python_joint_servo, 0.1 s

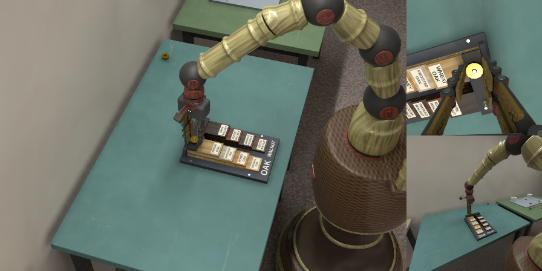R joints -1 16 25 89 0 49 122, 620 12 86, 1 0 -100, 86 -52 1, 28. Torso joints 158. Base. Camera 580 1215 1487, 1 -65 -76, -100 0 -1
arm.servo_j([-0.018, 0.287, 0.435, 1.556, 0.002, 0.852, 2.132])
arm.gripper.move(0.028)
torso.move(0.158)
base.move(0.000, 0.000, 0.000)

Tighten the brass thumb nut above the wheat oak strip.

arm.servo_j([-0.018, 0.287, 0.436, 1.557, 0.000, 0.852, 2.137])
arm.gripper.move(0.000)
